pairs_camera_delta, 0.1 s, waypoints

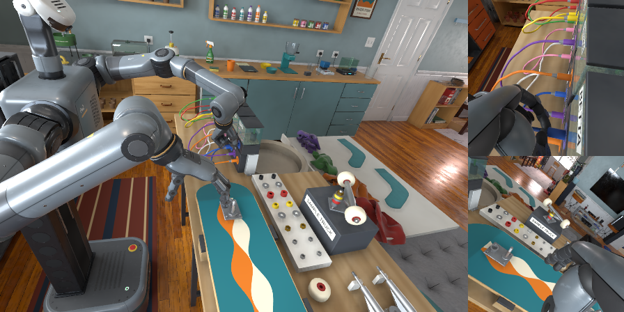R -85 88 554, -12 82 56, 97 -2 24, 96, tips 17 -13 122, 29 106 123, 6 107 125, -18 107 121. L -5 -38 978, 48 72 50, 70 2 -71, 0, tips 14 -40 105, 25 -55 110, 6 -45 63, -14 -43 56. Base. Camera 1570, 12 -82 -56

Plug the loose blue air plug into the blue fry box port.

R: position x=+3 y=+1 z=+1 rotation rx=+0.3 ry=-0.1 rz=+0.2 thumb thumb_x=+0 thumb_y=+0 thumb_z=+0 | L: position x=-4 y=-1 z=+0 rotation rx=+0.4 ry=+0.7 rz=+0.3 grip=+1 thumb thumb_x=+5 thumb_y=-7 thumb_z=-4 index index_x=-1 index_y=+14 index_z=-8 middle middle_x=+0 middle_y=+0 middle_z=+1 ring ring_x=+0 ring_y=+0 ring_z=+0 | base forward=+0 left=+0 turn_left=+0.0
